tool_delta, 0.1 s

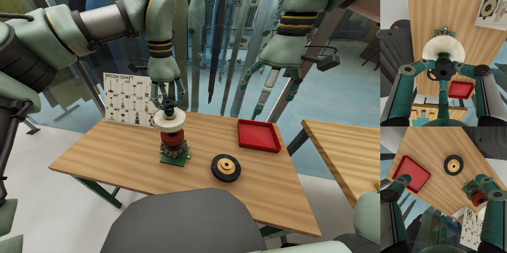R 213 190 329, 0 100 0, -100 0 2, 135, tips 0 -76 147, 65 38 147, -65 38 147. L -76 242 375, 0 100 0, -43 0 90, 32, tips 0 23 145, 22 -11 145, -20 -12 145. Base. Head -7 43. Camera 555, 0 69 73, 100 0 0

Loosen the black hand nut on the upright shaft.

R500500500500500500501t500501501i500500500m500500500 L499499498500500432485t500475486i466517476m532519476
